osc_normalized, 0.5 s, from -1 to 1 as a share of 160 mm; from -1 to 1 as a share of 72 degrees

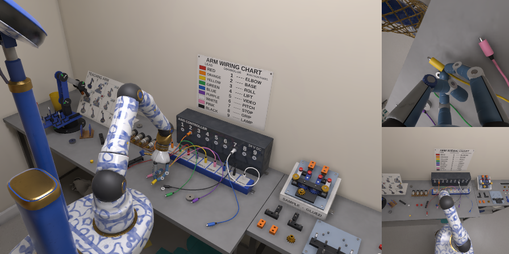R 408 132 849, -37 -6 -93, 92 12 -38, 14, tips 0 28 102, 8 2 143, -9 2 143. Base. Camera -372 -681 1841, 67 52 -53, 62 -79 1

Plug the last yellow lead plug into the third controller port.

[0.103, -0.057, 0.626, -0.078, -0.089, -0.342, 1.00, 0.000, 0.000, 0.000, 0.000, 0.000, 0.000, 0.000, 0.000, 0.000, 0.000, 0.000, 0.000]
